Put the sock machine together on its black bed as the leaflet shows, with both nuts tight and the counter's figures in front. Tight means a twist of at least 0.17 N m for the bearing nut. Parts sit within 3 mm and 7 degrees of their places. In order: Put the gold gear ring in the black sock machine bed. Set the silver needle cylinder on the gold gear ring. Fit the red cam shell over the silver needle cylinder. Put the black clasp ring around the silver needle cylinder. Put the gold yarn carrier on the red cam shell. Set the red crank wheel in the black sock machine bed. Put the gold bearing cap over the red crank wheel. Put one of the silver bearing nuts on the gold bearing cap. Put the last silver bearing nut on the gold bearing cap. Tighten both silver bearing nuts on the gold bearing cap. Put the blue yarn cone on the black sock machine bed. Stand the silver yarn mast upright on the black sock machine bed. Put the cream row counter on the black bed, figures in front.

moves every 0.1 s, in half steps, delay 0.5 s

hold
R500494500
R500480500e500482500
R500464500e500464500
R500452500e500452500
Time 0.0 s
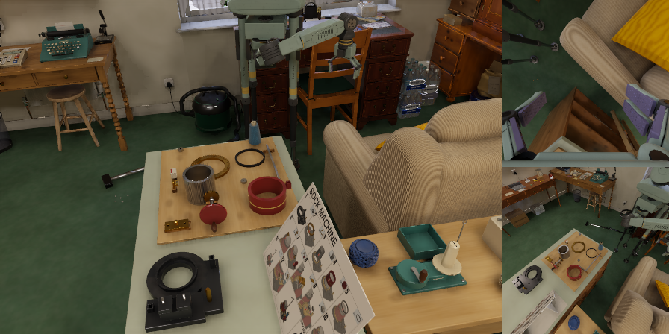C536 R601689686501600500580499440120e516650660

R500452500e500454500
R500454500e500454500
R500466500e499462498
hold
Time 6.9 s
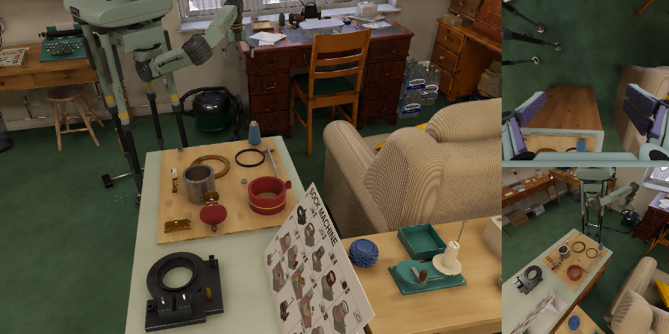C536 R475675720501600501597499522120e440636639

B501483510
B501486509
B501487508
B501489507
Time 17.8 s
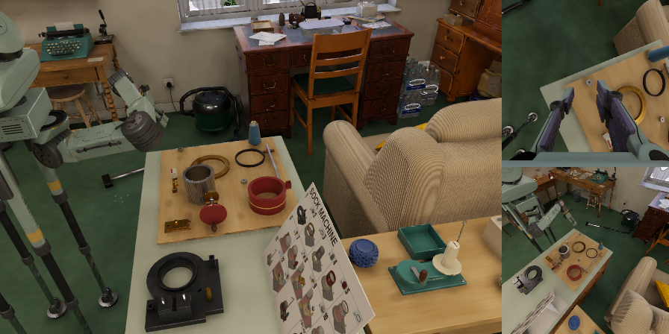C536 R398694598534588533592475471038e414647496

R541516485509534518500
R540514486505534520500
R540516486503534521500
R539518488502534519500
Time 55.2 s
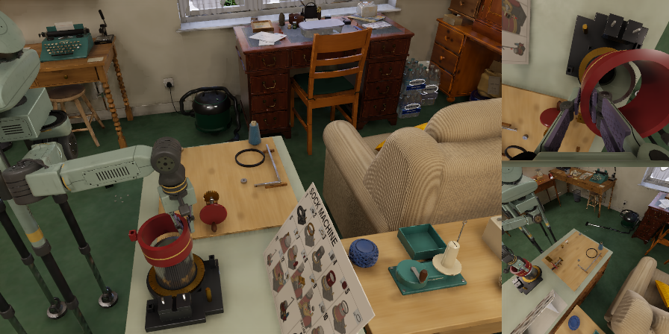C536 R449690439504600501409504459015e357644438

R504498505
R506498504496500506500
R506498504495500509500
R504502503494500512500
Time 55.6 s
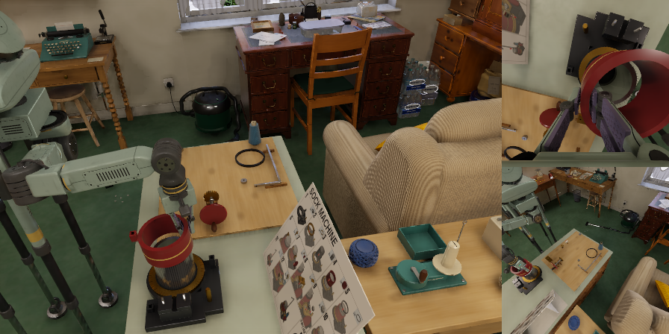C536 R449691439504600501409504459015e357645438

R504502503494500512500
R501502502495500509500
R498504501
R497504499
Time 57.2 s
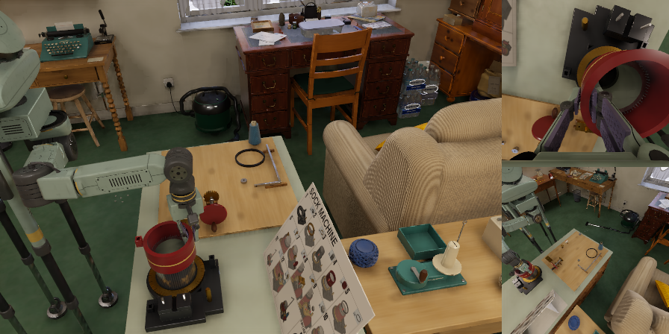C536 R450700440498600499409497459015e361647438

hold
R500502500499500503496
R500502500
hold
hold
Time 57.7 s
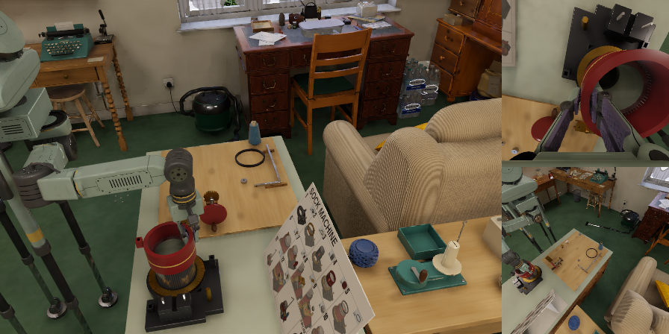C536 R450700440499600499409499459017e361648438

hold
hold
R502476510499494498509
R506454522500486496500
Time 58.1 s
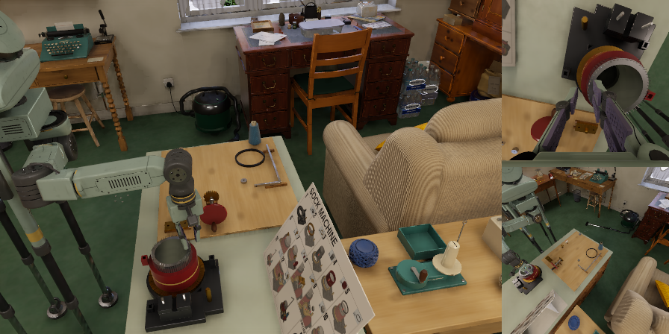C536 R450700440498600499409497459019e361648438

R509450547501474493500
R511470570500466491500
R515488584499462489500
R515500588499462489500
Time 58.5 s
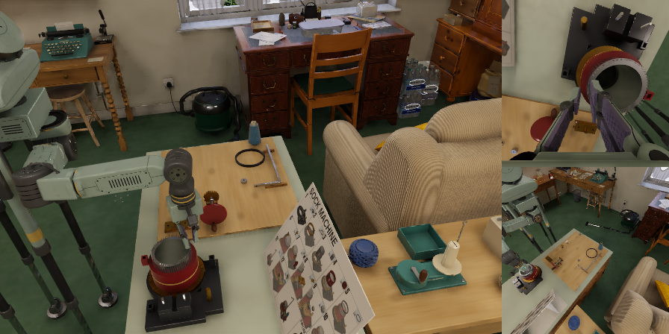C536 R450700440497600499409497459016e361647438

R515508588499462489500
R517512587498462490500
R517514587498462490500
R514514586498462490500
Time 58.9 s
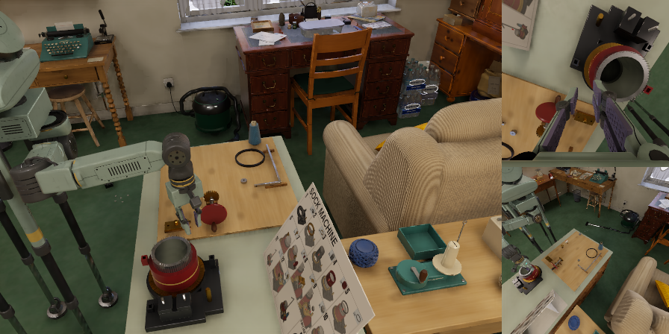C536 R452692451503600498419502442025e361644439

R514514586497462488500
R515512588495462489500
R515512588493464490500
R514514586493464490500
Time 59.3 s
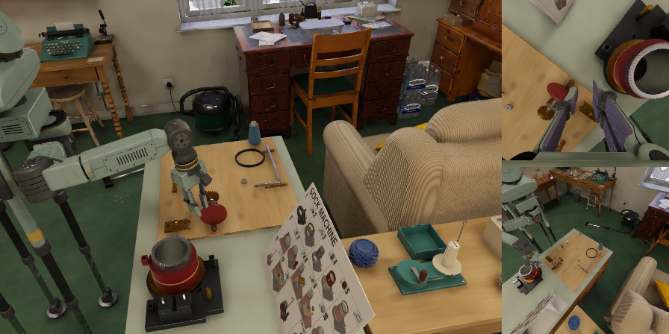C536 R455693470511599498438506421025e365645440

R514514586492462488500
R515514588492462488500
R516512590492462493500
R516512590492462497500
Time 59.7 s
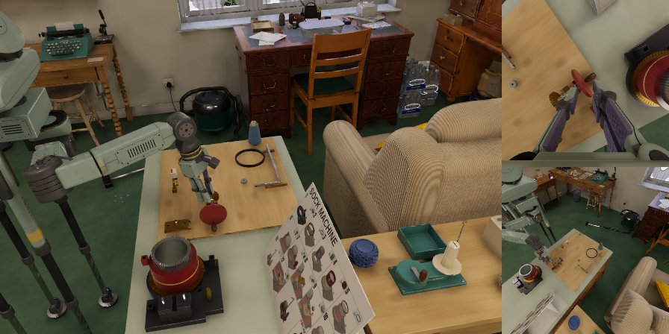C536 R458696488519598499463506407025e371646443

R515514588490462498500
R516514590491462500500
R515514588491464504500
R513512587491464509500
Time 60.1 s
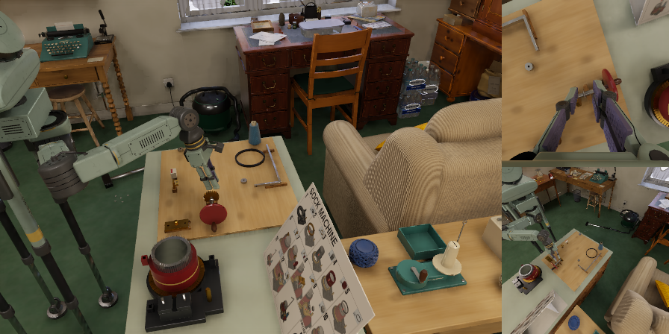C536 R461699504526597499486503401025e376646446

R513514587491464509500
R514512586491464509500
R513514589494462510500
R513514587494462510500
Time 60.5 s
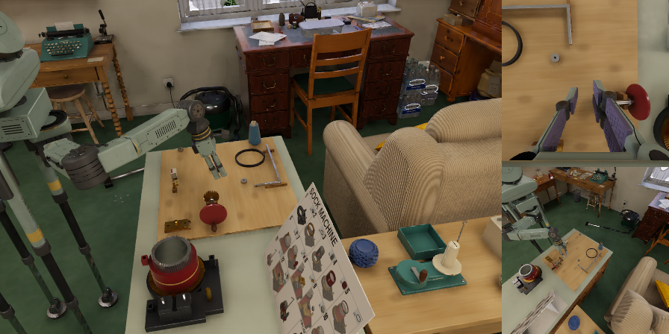C536 R465702525527596500517495402025e392646458

R513514589494462510500
R515512588495462509500
R513514589496462511500
R513514587496462511500
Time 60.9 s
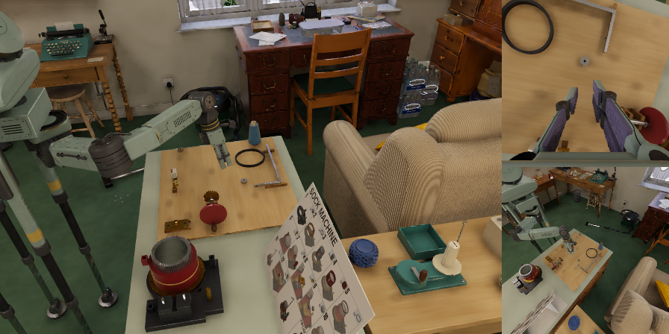C536 R468705544520598499543491410025e404647473

R513516587498462510500
R513522584497462508500
R514534580499462507500
R512544572500464509500
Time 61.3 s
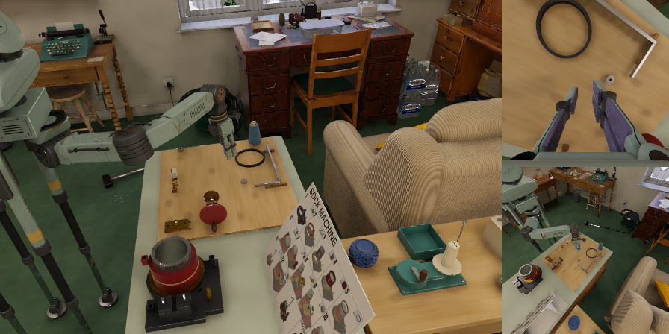C536 R471708562512599500567491426025e413650490

R509552547501472506500
R505554529500480504500
R503536512500490500500
hold
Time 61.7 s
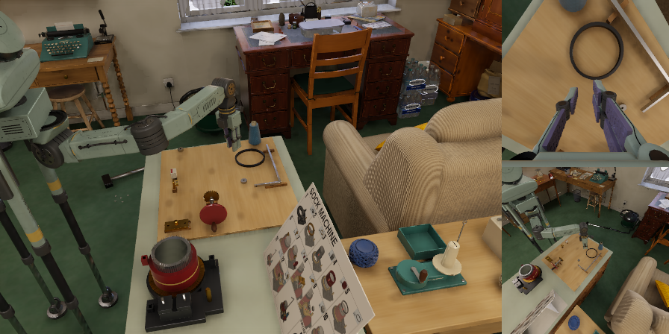C536 R474712580504600499585496448025e419655509

R499500498
hold
R500502500
R500516500
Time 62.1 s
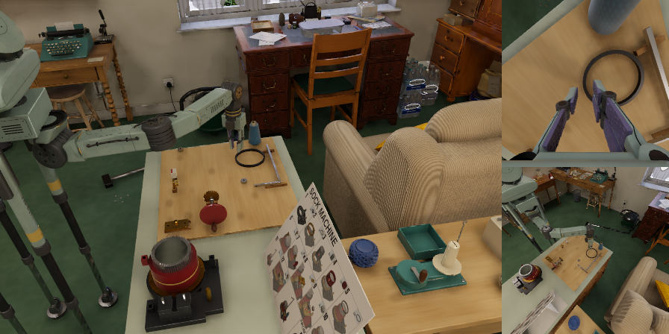C536 R475722590499600499593501464025e420662518

R499530498
R499534498
R500528500
R500516500
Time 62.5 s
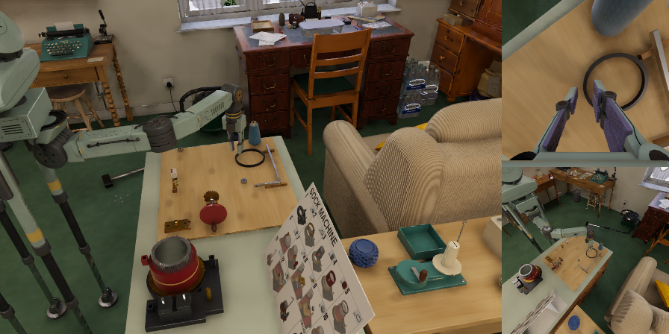C536 R475723590500600500594500465025e420662518

hold
hold
R500500500
hold
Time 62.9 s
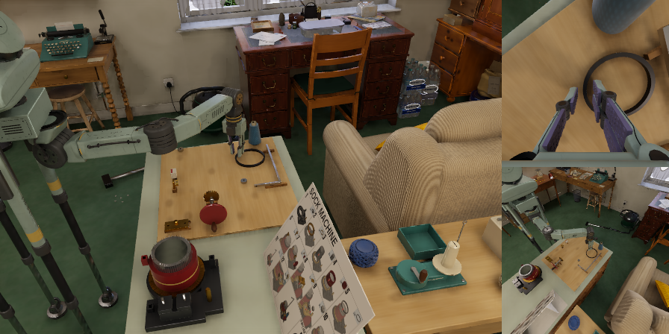C536 R475729589500600500594500465025e420665517

R502502499
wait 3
R501500502500500500475
hold
R500500500
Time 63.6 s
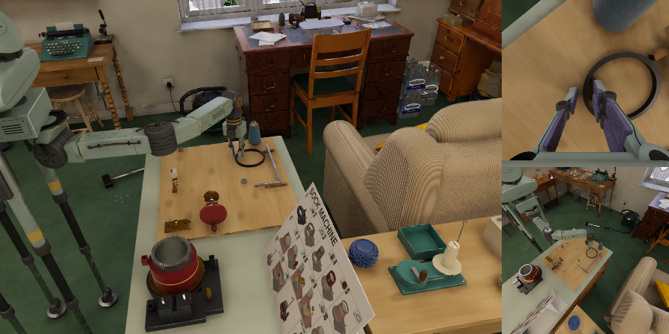C536 R475730589500600500594500465025e420665517

hold
hold
hold
hold
hold
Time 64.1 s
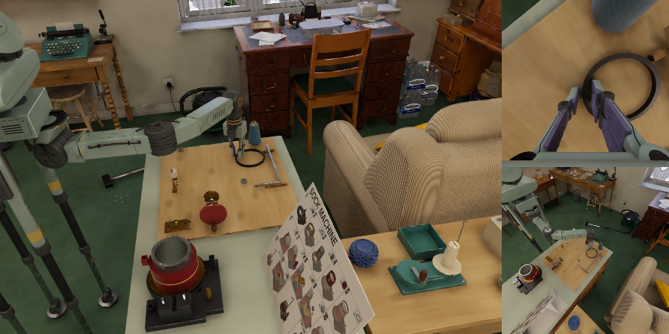C536 R475730590500600500594500465013e421665518

hold
hold
R498478496501502497500
R497456488500504496500
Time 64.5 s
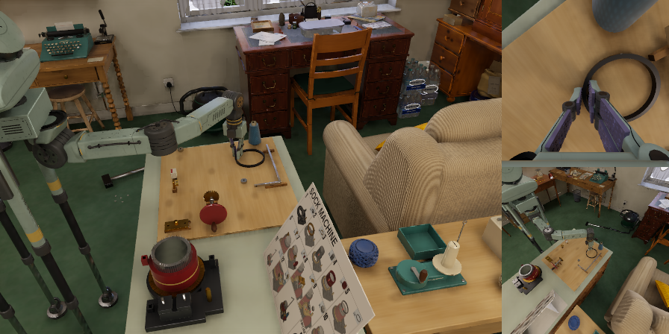C536 R475730589500600500594500465010e421665518

R493440468499510489500
R485440445500516482500
R480446421500518478500e478462393
R473456406500520478500e467464385
R473466400502520477500
R471470397502520477500
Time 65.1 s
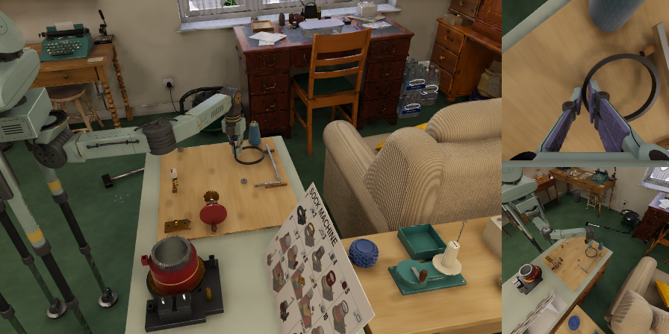C536 R475724588503600500593498463010e420662515

R473472396505520478500
R473472396505520478500
R473472396505520478500
R472472398506520475500
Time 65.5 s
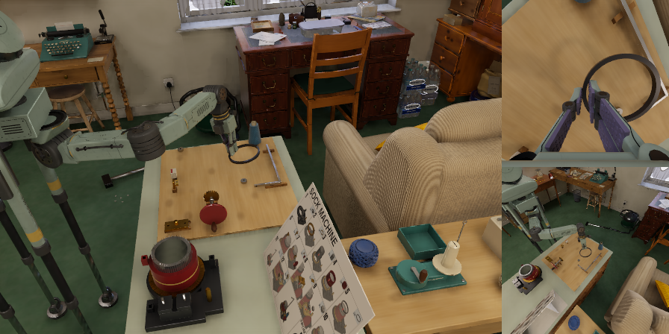C536 R470713568522598499584481449010e413652489

R473474400507518477500
R473474397508518479500
R473474396508518485500
R471474397510518493500e405514430
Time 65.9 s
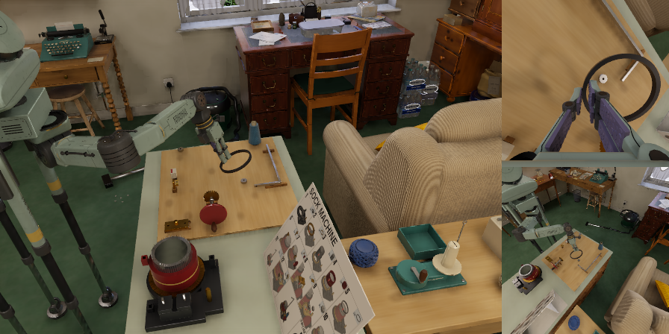C536 R464707546538592499571470437010e399646467

R469472397510518502500
R471474397511518508500
R472474398510520515500
R470474395510520522500
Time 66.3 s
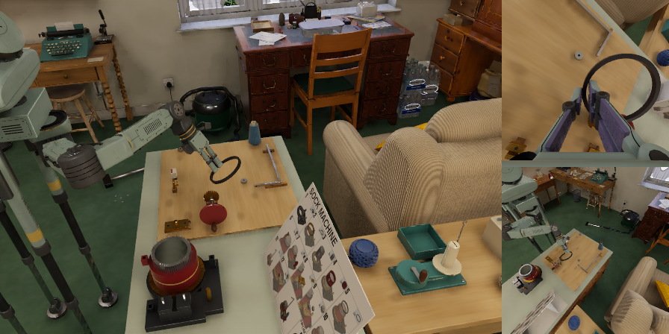C536 R458702525552586498557464426010e380645449

R468474396509518524500
R468474396508518525500
R468474400508520525500
R469472397506520526500
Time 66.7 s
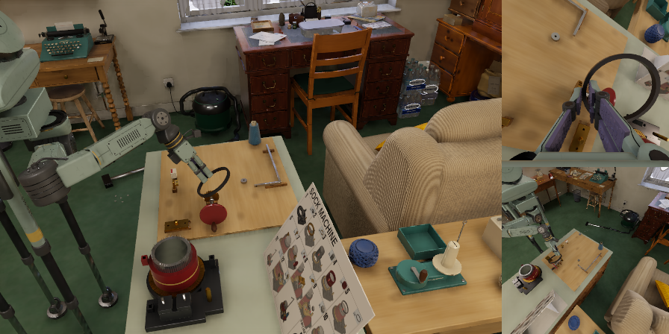C536 R451696504548588498548472417010e361648438

R470474399506520526500
R470476399505520524500
R470490399503520525500
R472506403501520526500
